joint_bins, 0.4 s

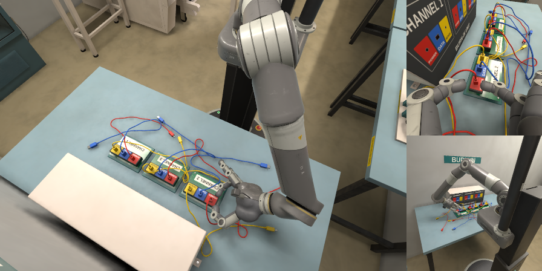R joints -13 66 27 87 137 -97 98, 606 111 89, 15 -75 -65, -98 -18 -2, 27, tips 0 -28 158, 30 125 157, 0 22 160, -30 123 158. Torso joints 902. Base. Camera 778 136 839, -44 -20 -87, -43 90 1

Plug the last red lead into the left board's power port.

155 102 160 165 93 182 121 40 128 130 128 128 128 128 128 128 128 128 128 128 128 128 128 128
